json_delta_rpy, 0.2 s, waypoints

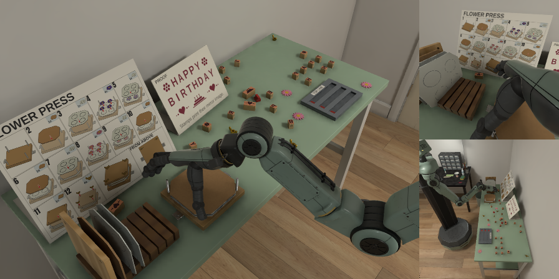R 211 639 83, -39 36 -85, 63 77 3, 115, tips 20 -37 132, 27 149 132, 5 149 134, -16 149 129. Base. Camera -359 512 823, 72 4 -69, 5 -100 -1

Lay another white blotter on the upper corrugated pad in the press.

{"arm": {"position": {"x": -14.6, "y": 15.0, "z": 5.7}, "rotation": {"roll": 5.7, "pitch": 7.0, "yaw": 0.3}, "thumb": {"thumb_x": -0.2, "thumb_y": 0.1, "thumb_z": 0.1}, "index": {"index_x": 0.0, "index_y": -0.2, "index_z": 0.1}, "middle": {"middle_x": 0.0, "middle_y": -0.5, "middle_z": 0.5}, "ring": {"ring_x": 0.0, "ring_y": -0.4, "ring_z": 0.1}}}
